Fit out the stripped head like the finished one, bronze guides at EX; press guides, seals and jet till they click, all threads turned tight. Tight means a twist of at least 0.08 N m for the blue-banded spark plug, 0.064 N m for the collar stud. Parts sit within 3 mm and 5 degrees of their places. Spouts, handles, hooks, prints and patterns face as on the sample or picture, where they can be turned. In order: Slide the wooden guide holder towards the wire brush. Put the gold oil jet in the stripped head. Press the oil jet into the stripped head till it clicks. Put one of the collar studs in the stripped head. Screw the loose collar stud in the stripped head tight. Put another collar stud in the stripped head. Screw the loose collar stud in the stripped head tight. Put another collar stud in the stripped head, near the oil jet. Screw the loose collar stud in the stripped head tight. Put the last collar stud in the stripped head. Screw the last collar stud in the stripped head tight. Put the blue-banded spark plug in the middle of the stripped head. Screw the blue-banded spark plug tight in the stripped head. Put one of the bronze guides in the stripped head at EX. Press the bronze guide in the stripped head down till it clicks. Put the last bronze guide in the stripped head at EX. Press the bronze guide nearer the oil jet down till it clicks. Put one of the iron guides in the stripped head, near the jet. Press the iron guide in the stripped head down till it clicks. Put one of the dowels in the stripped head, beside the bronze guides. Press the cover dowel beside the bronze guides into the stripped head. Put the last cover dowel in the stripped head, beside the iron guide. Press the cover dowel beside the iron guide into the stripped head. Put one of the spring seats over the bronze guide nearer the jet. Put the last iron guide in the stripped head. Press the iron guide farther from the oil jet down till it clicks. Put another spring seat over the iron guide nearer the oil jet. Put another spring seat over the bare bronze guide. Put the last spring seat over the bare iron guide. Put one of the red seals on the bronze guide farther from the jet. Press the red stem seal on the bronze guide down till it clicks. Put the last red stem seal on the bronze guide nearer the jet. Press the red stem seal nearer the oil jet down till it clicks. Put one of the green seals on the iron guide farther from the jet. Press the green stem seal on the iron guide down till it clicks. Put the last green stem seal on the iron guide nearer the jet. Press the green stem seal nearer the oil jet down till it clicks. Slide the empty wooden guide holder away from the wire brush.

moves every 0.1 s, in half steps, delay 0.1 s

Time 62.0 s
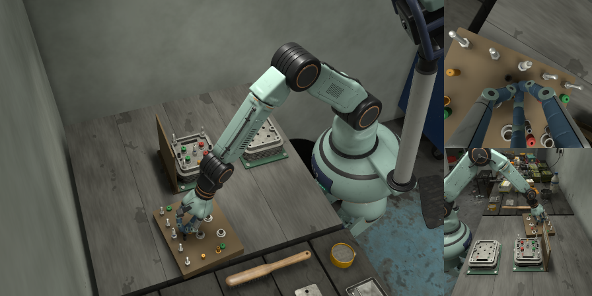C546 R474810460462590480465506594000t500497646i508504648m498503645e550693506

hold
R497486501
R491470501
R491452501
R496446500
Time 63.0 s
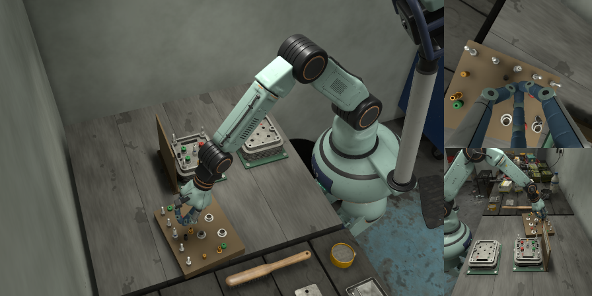C546 R473800460462591481465505594000t500495647i507504648m497504645e553689509

Rt500509494i486492491m509493494 B498506500
Rt500503498i494497497m501498499 B495513500
Rt500503498i495497497m501499499 B491521500
Rt500503498 B489525500
Ri494497496 B490524500
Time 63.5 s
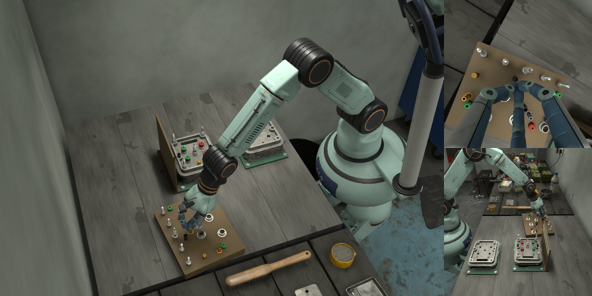C546 R478800455462591481465506594000t500493647i508503648m495505646e557689505

B493518500
B497509500
hold
hold
hold
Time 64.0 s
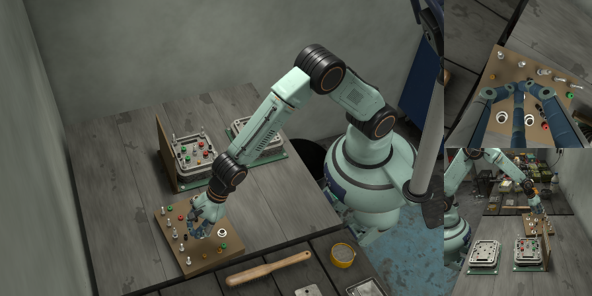C546 R482800450462591481465505594000t500493647i508503647m495505645e563689498

hold
hold
hold
R510488470508500486500
R520478439516498470500t500501498i496498497m500500499
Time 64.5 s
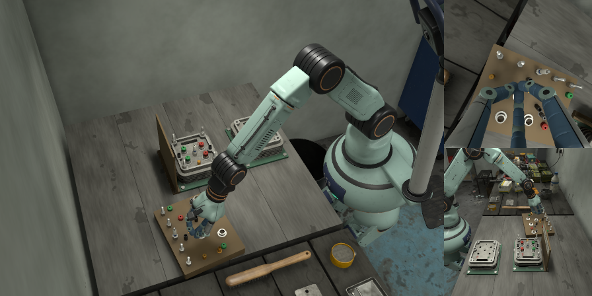C546 R483800449464591482465505594000t500493647i508503647m495505645e563689498

R522482435519496464500t500494500i503502499m494504501
R516492448518496466500t500487499i508505499m488507501
R507498473518496466500t500487500i509506500m488507501
R502500490514496469500m492504501
R500500500508498480500t500497501
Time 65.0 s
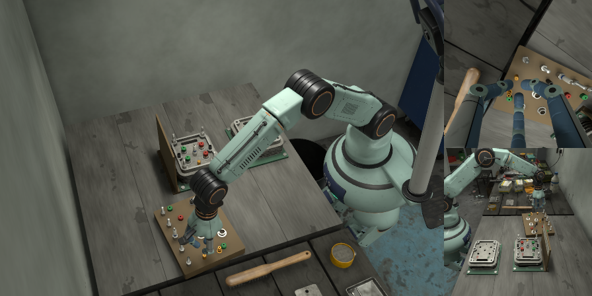C546 R487796437494600498463500593021t500481646i515508646m485511646e557701488

hold
Rt500501500m500499500
R500500500
R500504500i499500500
R500518500t500501500
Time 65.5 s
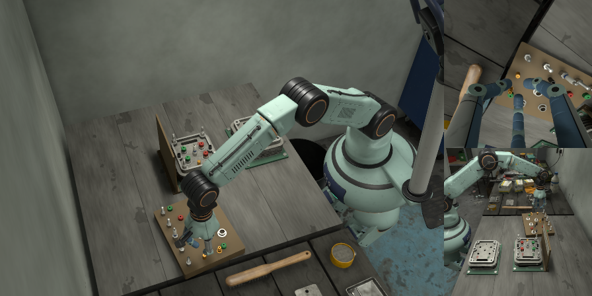C546 R488796437500600500463500593024t500480646i517509647m483511647e553706486

R502534501t500501500m501499500
R502548501
R500552500
R500542500
R502528501
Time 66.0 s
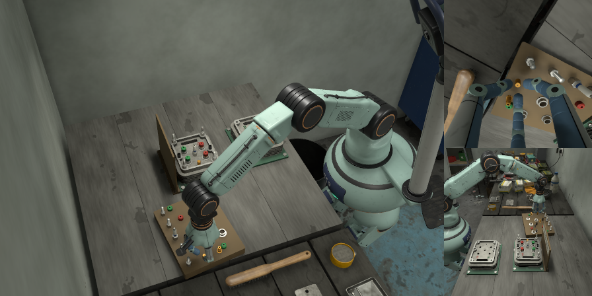C546 R488807437501600500463500593022t500481646i517509647m484510647e552710485

R500514500
hold
hold
Rt500505500i495498500m504497500
hold
Rt500505500i495497500m504497500
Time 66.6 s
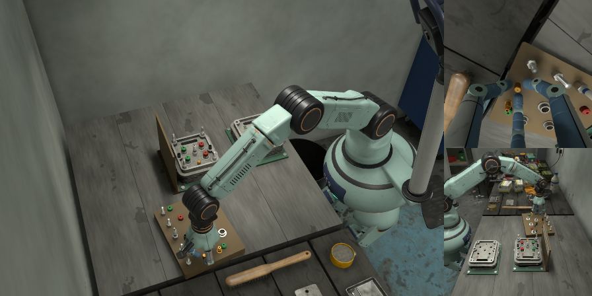C546 R488810437500600500463500593021t500482646i516509647m484510647e551711484

Rt500505500i495497500m505497500
Rt500505500i495497500
Rt500505500i495497500
Rt500502499i496498498m504498498
Rt500505497i492495495m508495495
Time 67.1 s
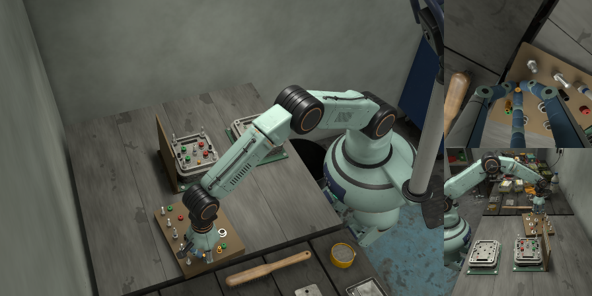C546 R488810437500600500463501593009t500488647i510506648m489507648e551711484

Rt500507495i490494493m511493493
Rm510494494
hold
hold
R501484503
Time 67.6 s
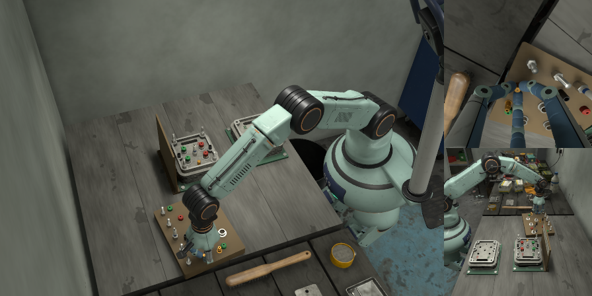C546 R488810437500600500463500593007t500488646i509505647m490506647e551711484

R504466510
R517456537500494500500t500508496i490495494m510494494
R530458564500488500500
R537466584500480500500i489495494
R542478594500474500500
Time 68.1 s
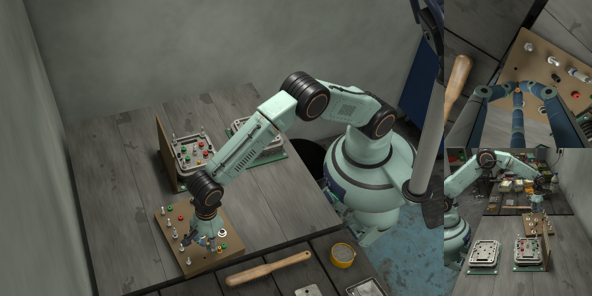C546 R491802445500600499459500591007t500488646i509505646m490506647e555701490

R545486598501474498500
R547488598501474498500
R545488598502474501500
R544488600502472501500
R543488597501472498500
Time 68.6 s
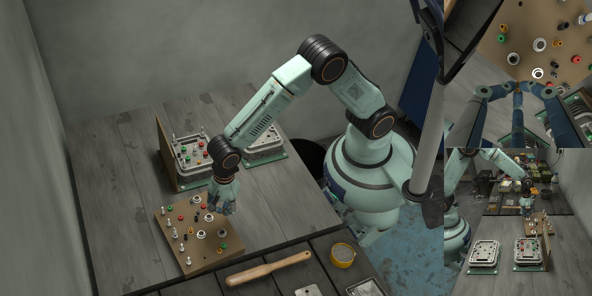C546 R504797472499600499437500578007t500488646i509505646m490506647e566684505

R543488597501474498500
R544488600501474498500
R545488598503472499500
R545488598503472499500
R543490597500474500500
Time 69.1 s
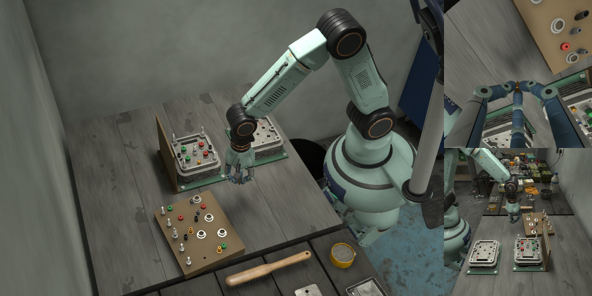C546 R516794499500600499419500559007t500488646i509505646m490506647e578674517

R545490598500474500500
R545488598503472499500
R544488600503472499500m510493494
R542490599501472498500
R543492597501474498500
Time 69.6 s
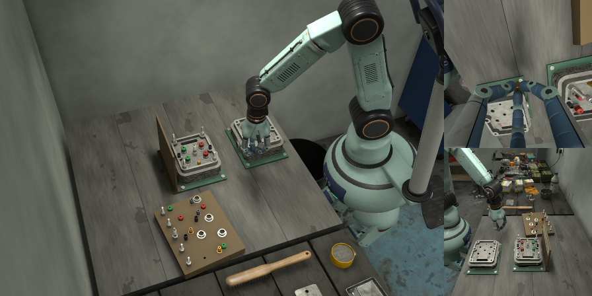C546 R529791526500600499407500536007t500488646i509505646m490506647e591668524

R539498591503476499500
R529510568503482499500
R517520543
R507516520502498501500
hold
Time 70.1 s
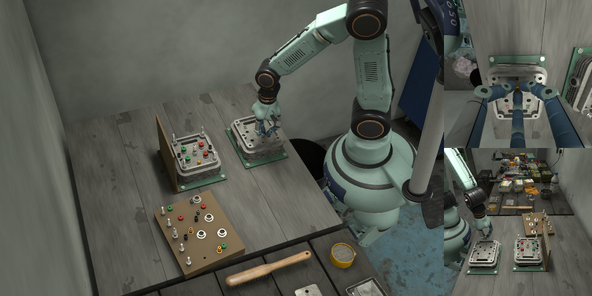C546 R538793547500600499402500518007t500488646i509505646m490506647e594667527

hold
hold
hold
hold
R497520503
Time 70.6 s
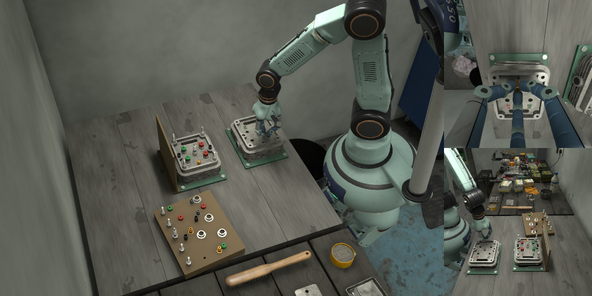C546 R538793548500600500402500518007t500488646i509505646m490506647e594667527

R495538507
R496530505
hold
R500500500
hold
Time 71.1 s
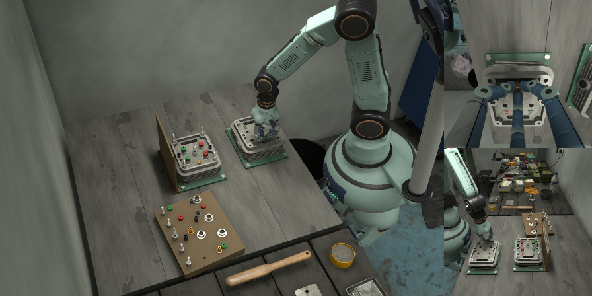C546 R537799548500600500402500518007t500488646i509505646m490506647e588669529

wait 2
R500502500
Ri490494494
R500504500
R500504500
R500504500
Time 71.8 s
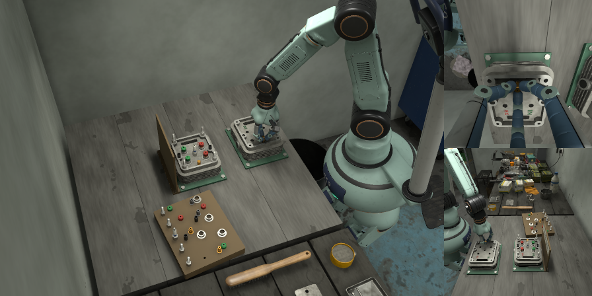C546 R537799549500600500402500518007t500488646i509505646m490506646e588669529

R500506500
R500506500
R500506500
hold
hold
